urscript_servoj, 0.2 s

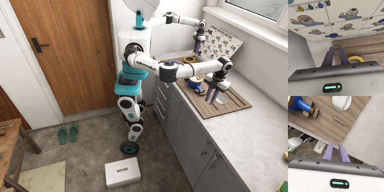R joints 108 51 -108 78 -78 89 -18, 530 -366 1025, 0 0 -100, 67 -74 0, 23. L joints 96 46 -100 63 -84 87 -141, 572 382 969, 0 0 -100, 38 -92 0, 24. Torso joints 399. Base. Camera 179 -1122 1719, -5 74 -67, 100 8 2
servoj([1.8892, 0.8961, -1.8805, 1.3550, -1.3674, 1.5618, -0.3119]) # right
rq_move(208) # right
servoj([1.6694, 0.8029, -1.7412, 1.1046, -1.4624, 1.5118, -2.4573]) # left
rq_move(207) # left
set_torso([0.399])
set_base([0.000, 0.000, 0.0000])

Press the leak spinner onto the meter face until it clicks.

servoj([1.6710, 0.8034, -1.7422, 1.1095, -1.4646, 1.5114, -2.4519]) # left
set_base([0.000, 0.000, -0.0005])
